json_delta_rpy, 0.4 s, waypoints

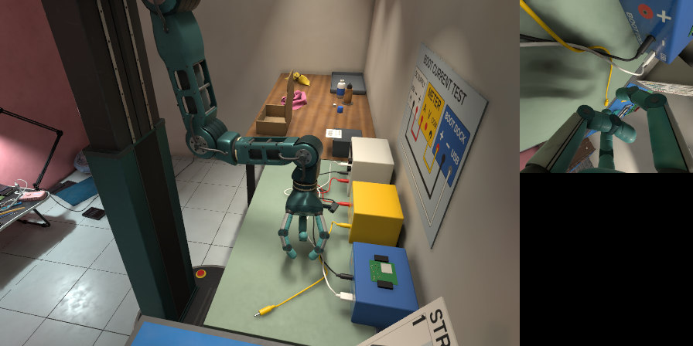R 405 -151 62, 10 -71 -69, 10 -69 72, 37, tips 0 30 106, 22 13 152, -22 13 152. Base. Camera 447 -690 629, -22 81 -54, 97 25 -2

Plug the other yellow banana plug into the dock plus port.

{"arm": {"position": {"x": -21.5, "y": -52.7, "z": -0.9}, "rotation": {"roll": 1.8, "pitch": -0.1, "yaw": -29.1}, "thumb": {"thumb_x": 0.0, "thumb_y": -0.1, "thumb_z": -0.5}, "index": {"index_x": 0.7, "index_y": 0.5, "index_z": -0.6}, "middle": {"middle_x": 0.3, "middle_y": 0.3, "middle_z": 0.0}}}
